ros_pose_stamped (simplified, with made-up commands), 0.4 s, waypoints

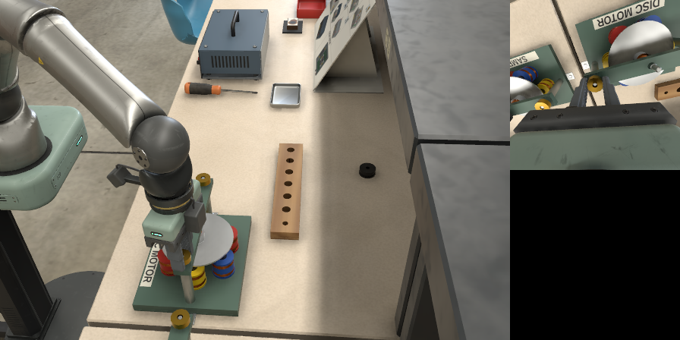R 527 -373 133, 0 0 -100, 20 98 0, 25. Camera 726 -932 782, -10 76 -64, 99 10 -4
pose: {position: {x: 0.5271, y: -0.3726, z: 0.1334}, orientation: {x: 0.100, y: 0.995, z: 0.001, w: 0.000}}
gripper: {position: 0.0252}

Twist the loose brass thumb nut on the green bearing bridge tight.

pose: {position: {x: 0.5269, y: -0.3724, z: 0.1336}, orientation: {x: 0.101, y: 0.995, z: 0.001, w: 0.001}}
gripper: {position: 0.0402}
